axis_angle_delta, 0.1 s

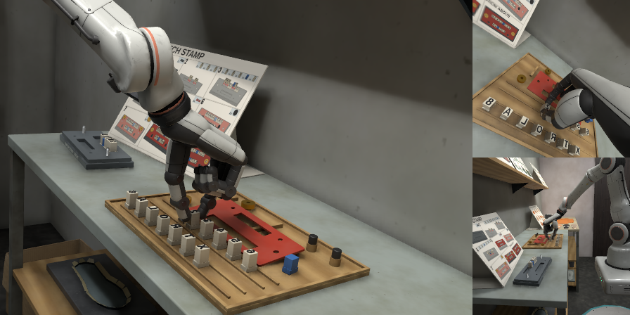R 491 -324 43, 1 0 -100, 100 1 1, 0, tips 29 48 176, 29 82 177, 7 58 91, -14 54 83, -30 53 77. Base. Camera 15 -1037 388, 58 76 -27, 81 -58 12

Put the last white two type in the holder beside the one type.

position: 0.0 0.0 0.0; gripper: 0.0; thumb: 0.1 0.5 -0.2; index: 0.0 -0.5 -0.2; middle: 0.0 0.0 0.0; ring: 0.0 0.0 0.0; little: 0.1 0.0 0.1
base: 0.0 0.0 0.0
